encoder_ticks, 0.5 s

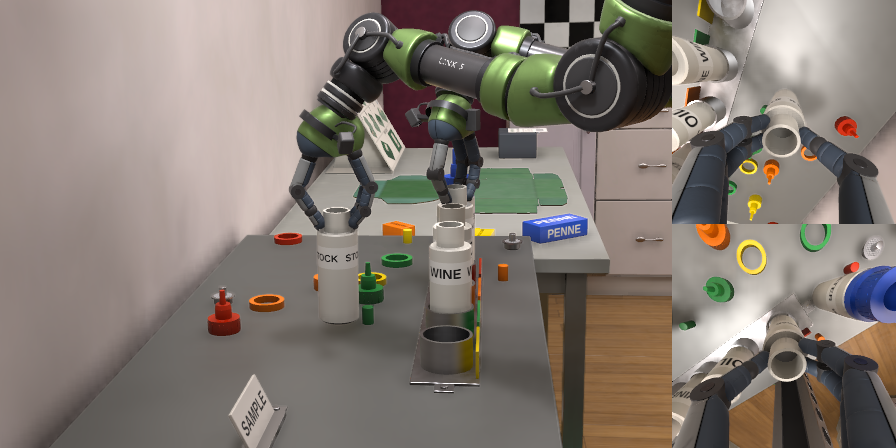R joints 17 -13 117 37 -94 109, 395 -252 156, -2 -3 -100, -49 -87 4, 29, tips 0 -22 145, 12 24 147, -12 24 146. L joints -35 18 84 -31 -78 -126, 549 -45 167, -2 -1 -100, 95 32 -2, 29, tips 0 22 145, 12 -23 146, -12 -23 146. Torso joints 816. Base. Camera 341 1285 483, 15 -96 -23, -99 -15 -3
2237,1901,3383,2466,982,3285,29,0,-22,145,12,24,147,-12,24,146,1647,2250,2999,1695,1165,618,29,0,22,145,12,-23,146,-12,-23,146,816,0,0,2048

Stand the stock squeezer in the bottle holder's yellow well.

2237,1902,3372,2466,991,3278,42,0,-30,145,12,31,147,-12,32,146,1648,2082,3303,1645,960,673,14,0,10,141,12,-13,144,-12,-13,144,816,0,0,2048
